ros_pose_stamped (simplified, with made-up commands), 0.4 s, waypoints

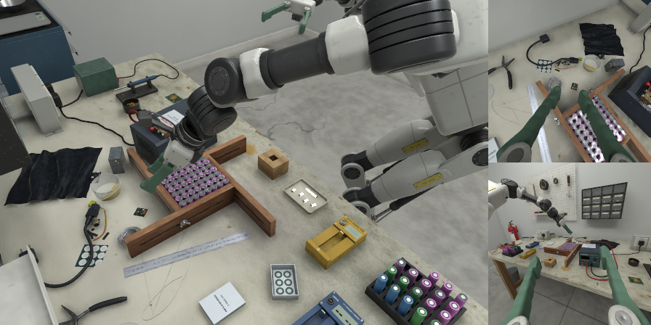R 465 -115 287, 35 93 -7, 93 -34 11, 124. L 707 538 168, 61 1 -79, 4 -100 2, 38. Camera 407 1094 746, 12 -74 -67, -99 -15 -1
right_pose: {position: {x: 0.4649, y: -0.1152, z: 0.2874}, orientation: {x: -0.579, y: -0.448, z: -0.580, w: 0.357}}
right_gripper: {position: 0.1240}
left_pose: {position: {x: 0.7070, y: 0.5380, z: 0.1680}, orientation: {x: 0.947, y: 0.020, z: 0.321, w: 0.004}}
left_gripper: {position: 0.0376}

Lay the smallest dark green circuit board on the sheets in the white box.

right_pose: {position: {x: 0.4650, y: -0.1152, z: 0.2874}, orientation: {x: -0.578, y: -0.448, z: -0.580, w: 0.358}}
left_pose: {position: {x: 0.7756, y: 0.5140, z: 0.0511}, orientation: {x: 0.979, y: -0.036, z: 0.202, w: 0.008}}
